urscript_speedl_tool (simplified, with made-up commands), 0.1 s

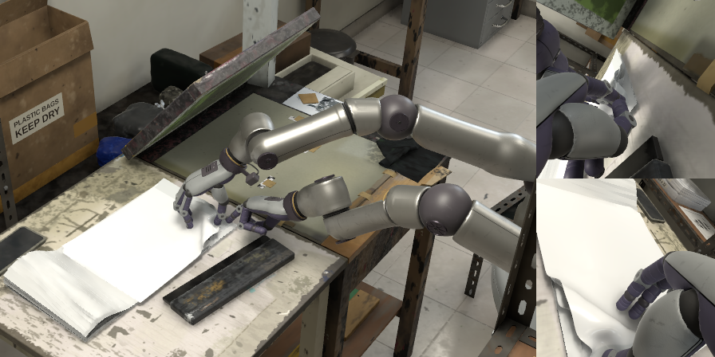R -100 1293 1560, -1 100 -3, -99 -1 -11, 46, tips 17 20 137, 25 82 138, 5 82 138, -15 83 134. L 5 1306 1511, -39 91 -14, 74 22 -63, 0, tips 36 -86 104, 29 -124 132, 6 -27 83, -11 -25 77. Camera 1321, 2 60 80, 100 -4 0

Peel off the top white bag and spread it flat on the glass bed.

right: speedl(in_tool([0.000, 0.000, 0.000, 0.00, 0.00, 0.00]), a=5)
right: rq_move(144)
right: set_thumb([0.000, 0.000, 0.000])
right: set_index([0.000, 0.000, 0.000])
right: set_middle([0.000, 0.000, 0.000])
right: set_ring([0.000, 0.000, 0.000])
left: speedl(in_tool([0.007, 0.002, 0.020, 0.00, 0.00, 0.00]), a=5)
left: rq_move(255)
left: set_thumb([0.000, 0.000, 0.000])
left: set_index([0.000, 0.000, 0.000])
left: set_middle([0.000, 0.000, 0.000])
left: set_ring([0.000, 0.000, 0.000])
